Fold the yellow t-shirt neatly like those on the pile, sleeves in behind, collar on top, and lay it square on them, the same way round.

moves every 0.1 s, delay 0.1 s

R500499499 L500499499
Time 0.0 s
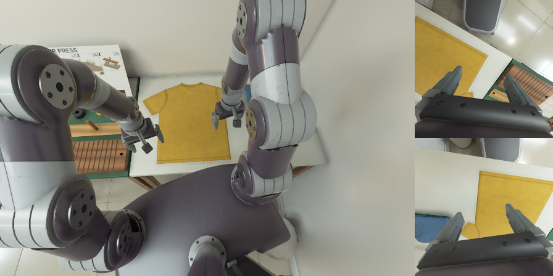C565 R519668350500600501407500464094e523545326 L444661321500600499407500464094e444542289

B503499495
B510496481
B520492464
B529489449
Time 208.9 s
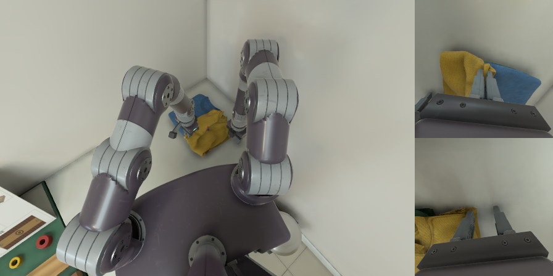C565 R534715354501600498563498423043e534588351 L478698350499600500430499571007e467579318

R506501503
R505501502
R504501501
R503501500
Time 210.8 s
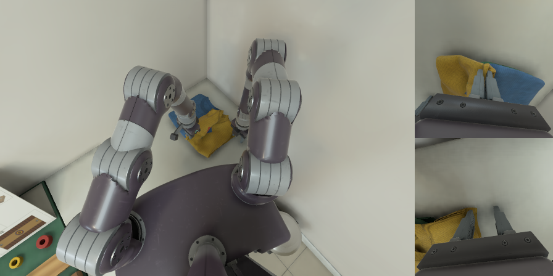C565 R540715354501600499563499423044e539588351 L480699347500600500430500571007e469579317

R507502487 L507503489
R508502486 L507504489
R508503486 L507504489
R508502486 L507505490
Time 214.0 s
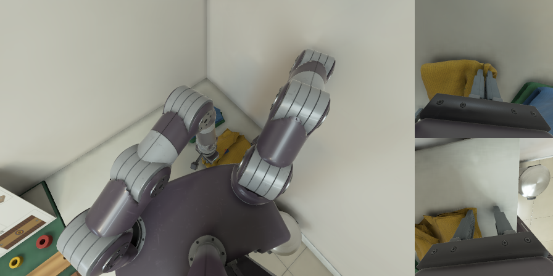C565 R560715330501600499563499423044e566590341 L499711322500600501430500571007e489586309

R501503495
R500503496
hold
hold
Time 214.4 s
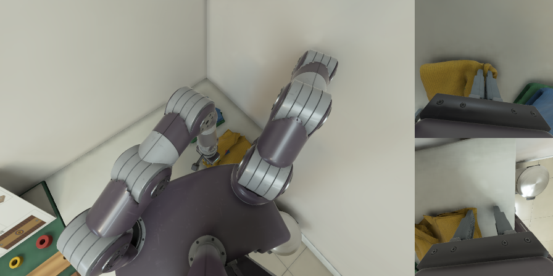C565 R561715329501600499563499423044e567590341 L499712321500600501430500571007e489586308

hold
R500501497
R500498497
R499494498499500500500
R499491499
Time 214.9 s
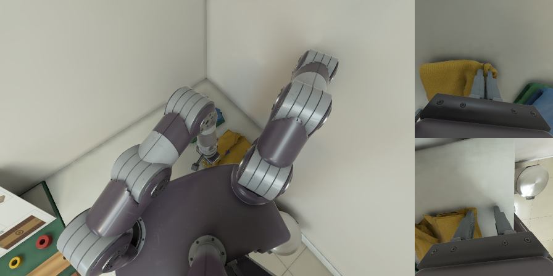C565 R561715328501600499563498423043e566589340 L499711321500600501430500571007e489586308

R499488499
R499487499
R498486502
R495486505500500500496
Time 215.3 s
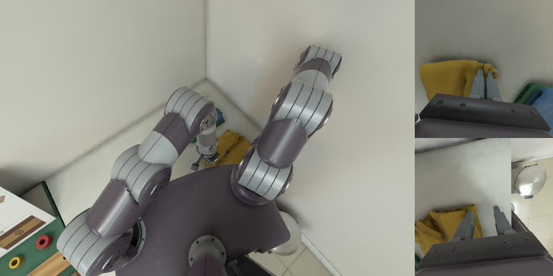C565 R560709329501600498563498423043e565583340 L499711321500600501430500571007e489586308

R490485511
R487486515500501500494
R486489516500501501500
R486493516
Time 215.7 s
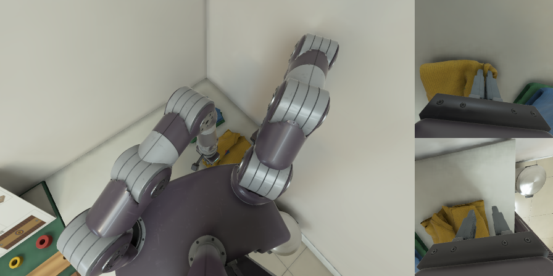C565 R556704334501600498563498422037e557577342 L499712321500600501430500571007e489586308

R487495515
R488496513501500500497
R490497512
R491498511
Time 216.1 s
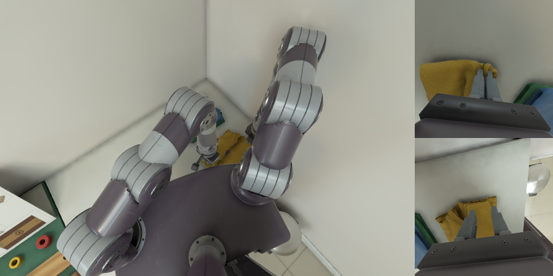C565 R550702341501600499563499422034e550575344 L499712321500600501430500571007e489586308

R492498509
R494499506
R496499502
hold
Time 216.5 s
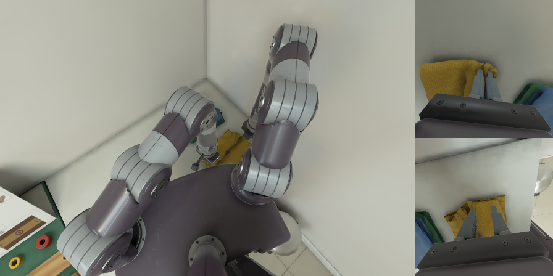C565 R548702345501600499563499422034e547575345 L499712321500600501430500571007e489586308

hold
hold
hold
R500501499
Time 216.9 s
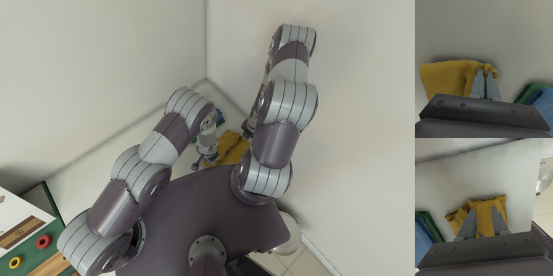C565 R548702345500600499563499422034e547575345 L499712321500600501430500571007e489586308

R501504499
R502507498
R502508498500500500497
R501509498
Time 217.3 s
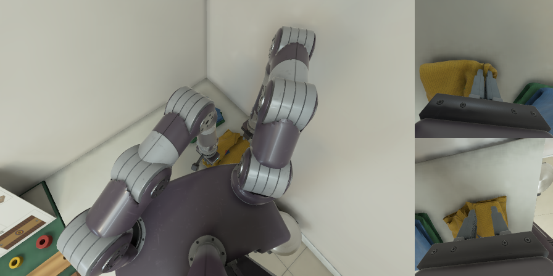C565 R549705344500600499563499422031e548578346 L499712321500600501430500571007e489586308

R501509498501500500500
R501509499
R500509499
R499509499
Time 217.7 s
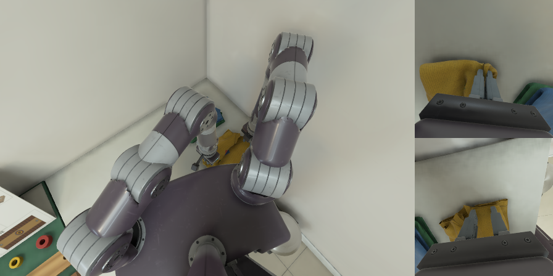C565 R549709344500600499563499422031e549582347 L499712321500600501430500571007e489586308

R499507499
R500506498
R500504499
hold
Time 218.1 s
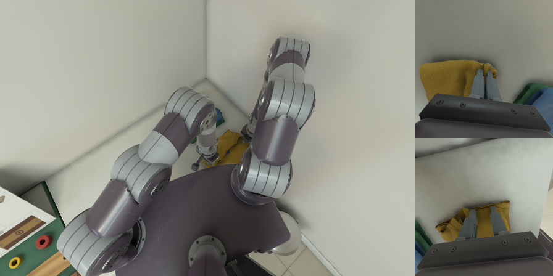C565 R549712344500600500563500422031e550586348 L499712321500600501430500571007e489586308

hold
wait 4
R499499498
hold
hold
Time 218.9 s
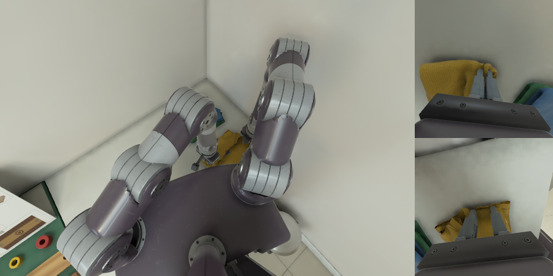C565 R549712344500600500563500422031e550586348 L499712321500600501430500571007e489586308

R500499499
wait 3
R499500499
R499501499
R500501499
R500501499
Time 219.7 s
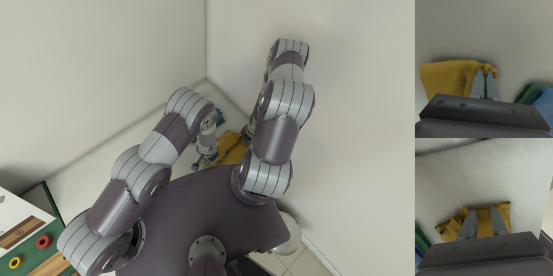C565 R549713344500600500563500422031e550586348 L499712321500600501430500571007e489586308

R499501499
R499501499
hold
R500500499
R500501499
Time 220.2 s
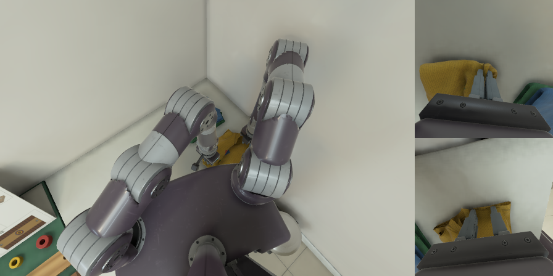C565 R549714344500600500563499422031e550587348 L499712321500600501430500571007e489586308

hold
hold
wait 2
R499501499500500500493
hold
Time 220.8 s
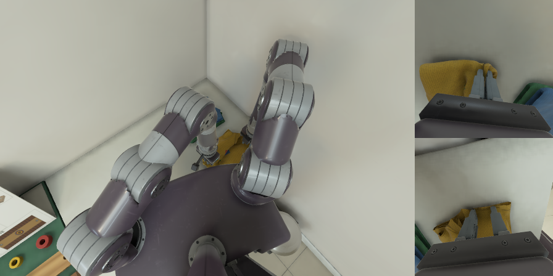C565 R549714344500600499563499422030e550587348 L499712321500600501430500571007e489586308

R500500499
hold
R500501499501500501494
hold
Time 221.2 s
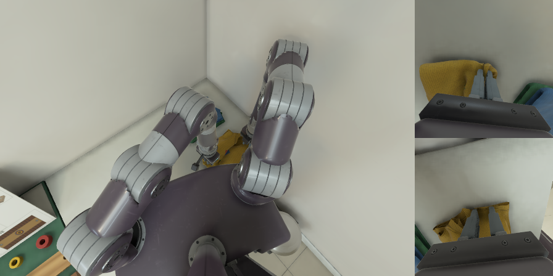C565 R549714344500600499563499422019e550587348 L499712321500600501430500571007e489586308

hold
hold
R499501500500500500493
hold
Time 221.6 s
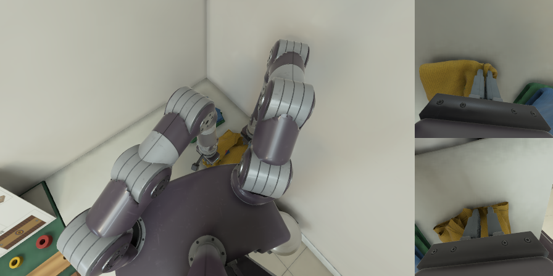C565 R549714344499600499563500422012e550587348 L499712321500600501430500571007e489586308

hold
hold
R500501499501500500494
R500501499501500500494
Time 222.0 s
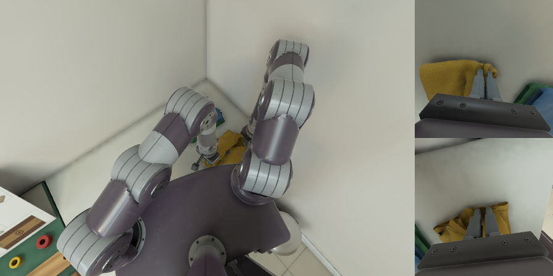C565 R549714344499600499563500422004e550587348 L499712321500600501430500571007e489586308

hold
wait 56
R500499499
R500498499
R500496499
